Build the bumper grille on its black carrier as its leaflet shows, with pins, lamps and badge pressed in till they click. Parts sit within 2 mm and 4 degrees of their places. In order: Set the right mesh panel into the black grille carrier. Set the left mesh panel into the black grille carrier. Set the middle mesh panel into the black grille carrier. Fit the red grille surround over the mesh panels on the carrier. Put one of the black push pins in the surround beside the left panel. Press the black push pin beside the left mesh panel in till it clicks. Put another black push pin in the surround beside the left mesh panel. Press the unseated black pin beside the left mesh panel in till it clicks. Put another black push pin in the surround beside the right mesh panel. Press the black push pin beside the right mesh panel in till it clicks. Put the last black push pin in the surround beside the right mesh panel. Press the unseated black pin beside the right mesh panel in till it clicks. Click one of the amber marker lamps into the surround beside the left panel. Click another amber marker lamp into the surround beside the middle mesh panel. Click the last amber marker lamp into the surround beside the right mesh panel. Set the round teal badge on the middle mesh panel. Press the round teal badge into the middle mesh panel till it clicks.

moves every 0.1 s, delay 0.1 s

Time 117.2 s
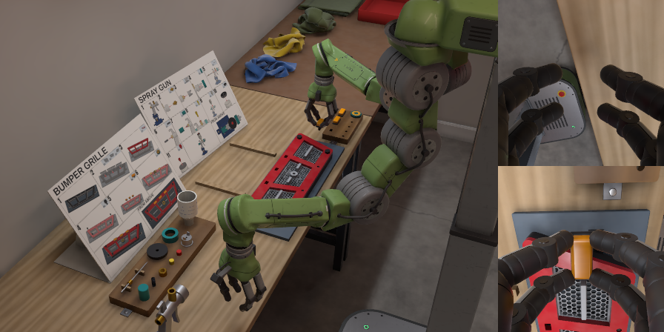C536 R561776700500600501591501458011t519487646i518515646m482514646r482487646e612718643 L495774499500600500424500565029t518523646i518477646m482477646r482523646e566722527

R470498457
R470498456
R470499455
R471500456
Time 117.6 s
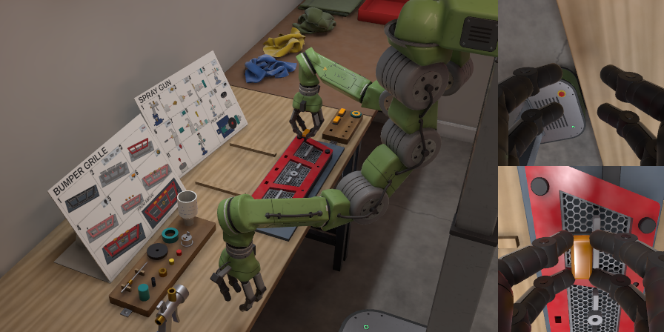C536 R547775681500600501591500458011t519487646i518515646m482514646r482487646e610718637 L495774499500600500424500565029t518523646i518477646m482477646r482523646e566722527

R471499457
R470499457
R470500457
R470500456
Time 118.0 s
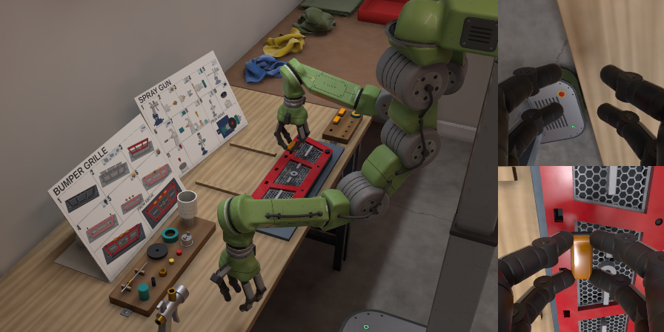C536 R534775662501600501591500458011t519487646i518515646m482514646r482487646e606719634 L495774499500600500424500565029t518523646i518477646m482477646r482523646e566722527

R470500456
R471501458
R474503462
R478505468
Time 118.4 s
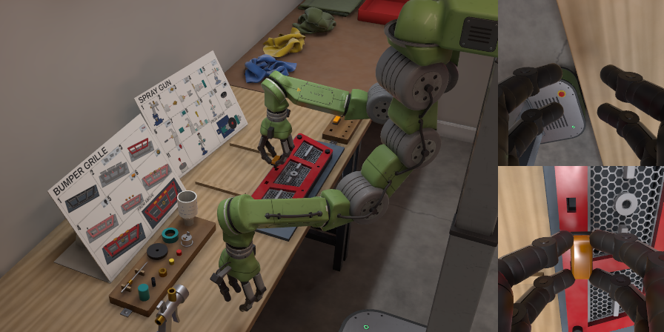C536 R520776643501600501591500458011t519487646i518515646m482514646r482487646e597718630 L495774499500600500424500565029t518523646i518477646m482477646r482523646e566722527

R486509480
R495511491
R500508498
hold
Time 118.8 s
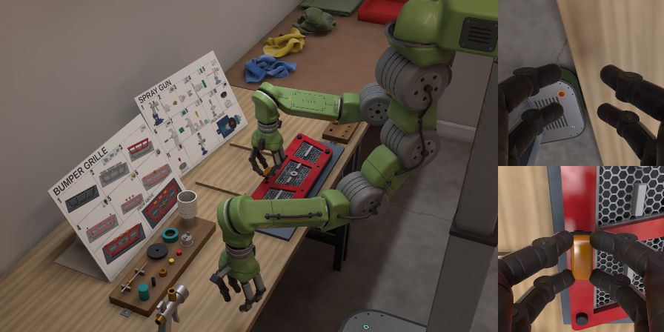C536 R515779635501600501591500458011t519487646i518515646m482514646r482487646e592717628 L495774499500600500424500565029t518523646i518477646m482477646r482523646e566722527

hold
hold
hold
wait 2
R501499502
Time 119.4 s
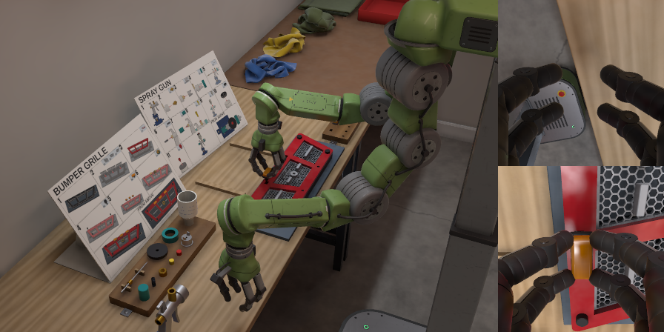C536 R515780635500600500591500458011t519487646i518515646m482514646r482487646e592717628 L495774499500600500424500565029t518523646i518477646m482477646r482523646e566722527

hold
hold
hold
R501503500
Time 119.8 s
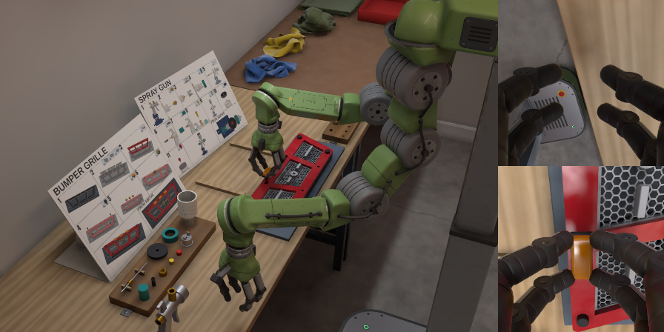C536 R515780635500600500591500458011t519487646i518515646m482514646r482487646e592717628 L495774499500600500424500565029t518523646i518477646m482477646r482523646e566722527

R501506500
R501508501
R501508501
R501508500t500523488i500465479r500534480
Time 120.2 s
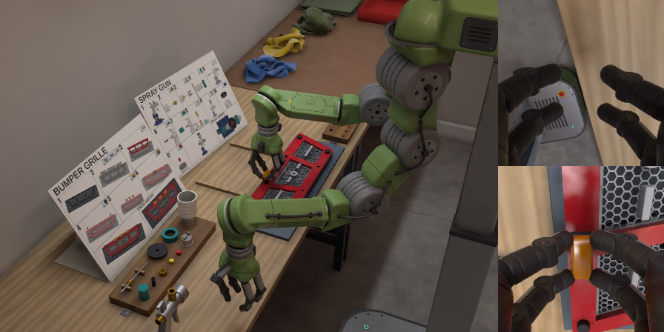C536 R515783635500600500591500458011t519487646i518515646m482514646r482487646e592718628 L495774499500600500424500565029t518523646i518477646m482477646r482523646e566722527

R502509500
R502510500
R501509500
R501509501
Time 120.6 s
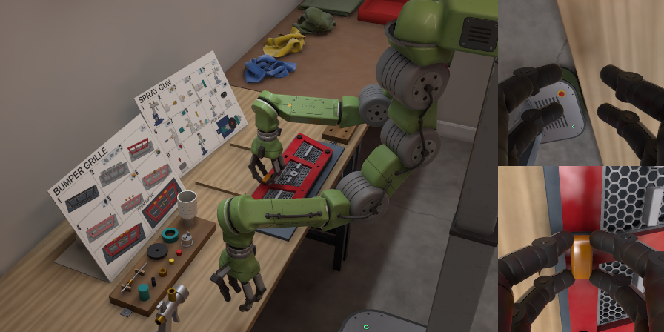C536 R515787635500600500591500458011t519487646i518515646m482514646r482487646e591718628 L495774499500600500424500565029t518523646i518477646m482477646r482523646e566722527

R502508501
R502510501500499500500
R502512501
Rt500523487i500466481
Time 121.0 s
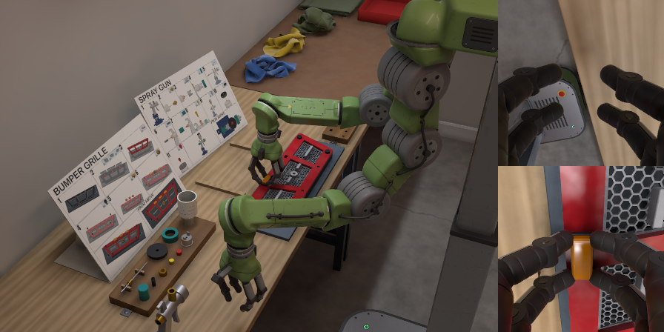C536 R514788635499600500591501458011t519487646i518515646m482514646r482487646e591718628 L496774499500600500424500565029t518523646i518477646m482477646r482523646e566722527

R502511501
hold
hold
R503506501
R503502501
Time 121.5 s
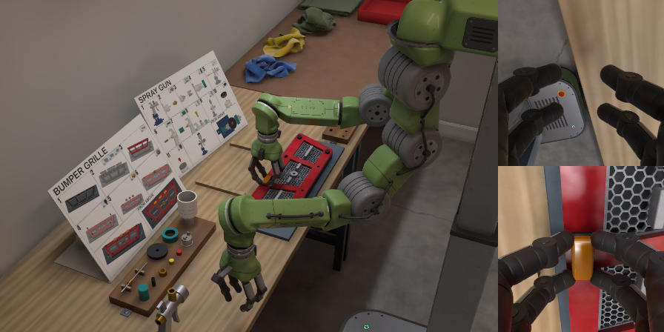C536 R514788635499600500591501458011t519488645i518515646m482515646r482487645e591718628 L496774499500600500424500565029t518523646i518477646m482477646r482523646e566722527

R502500500
R502498500
hold
hold
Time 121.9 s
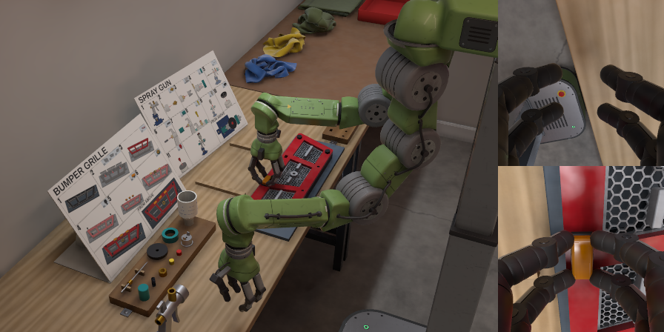C536 R514788635500600500591500458011t519488645i518515646m482514646r482487646e591718628 L495774499500600500424500565029t518523646i518477646m482477646r482523646e566722527

hold
hold
Rt500512495i500481492m500481492r500519492
Rt500501500i500499500m500499500r500501500
Rt500499500i500501500m500501500r500499500
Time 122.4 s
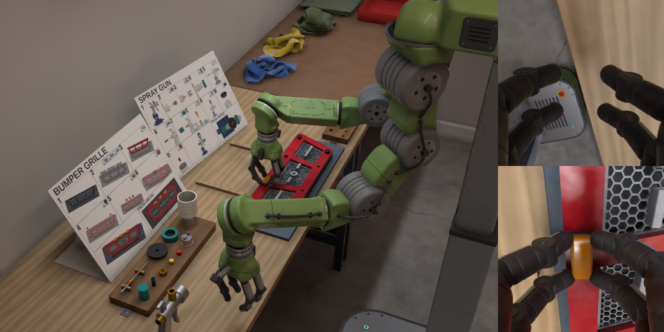C536 R514788635500600500591500458012t519487646i518515646m482515646r482486646e591718628 L495774499500600500424500565029t518523646i518477646m482477646r482523646e566722527

Rt500499500i500501500m500501500
Rt500499499i500501499m500501499r500499499
Rt500498499i500502499m500502499r500499499
Rt500497499i500504499m500504499r500497499
Ri500503500m500503500
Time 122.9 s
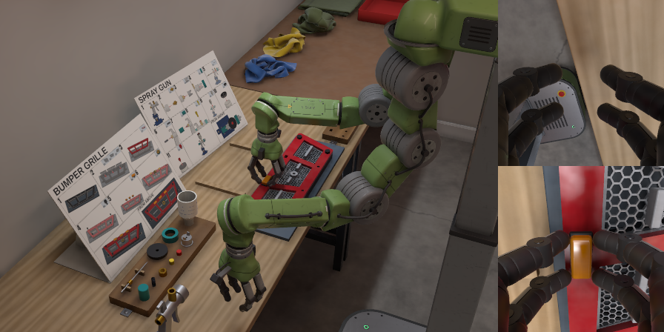C536 R515788635500600500591500458018t519483645i518518646m482517646r482483646e591718628 L495774499500600500424500565029t518523646i518477646m482477646r482523646e566722527

Rr500497500
Rt500498501i500501501m500502501r500497501
R502494502t500498501
R503486503t500498501
R508485510
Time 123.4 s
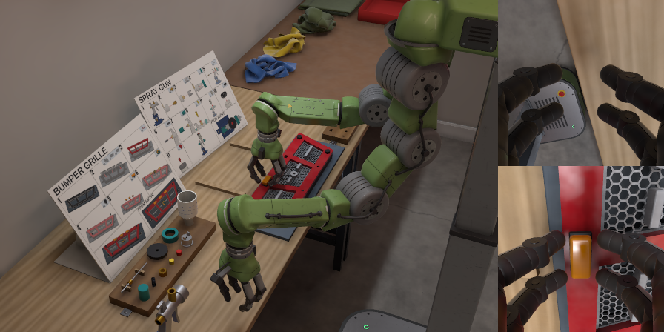C536 R515787636500600500591500458025t519480646i518521646m482521646r482479646e592718628 L495774499500600500424500565029t518523646i518477646m482477646r482523646e566722527

R516489522
R524494534
R527496540
R529497542
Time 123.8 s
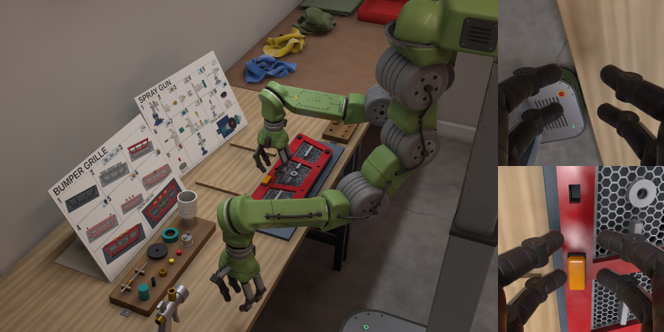C536 R521782644500600500591500458026t519479646i518521646m482521646r482479647e597719630 L495774499500600500424500565029t518523646i518477646m482477646r482523646e566722527

R529498543
R530499543500501499500t500499500
R530499542
R529500542
